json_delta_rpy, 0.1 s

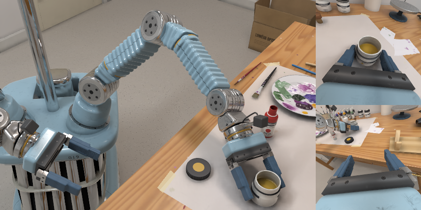R 572 196 73, 36 87 -34, 92 -39 0, 90. L 631 590 25, 87 22 -44, 25 -97 0, 73. Camera 1075 300 683, -75 9 -65, 11 99 0

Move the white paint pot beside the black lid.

{"left": {"position": {"x": -0.2, "y": -0.1, "z": 0.7}, "rotation": {"roll": -0.1, "pitch": 0.2, "yaw": 0.0}, "grip": 0.43}}
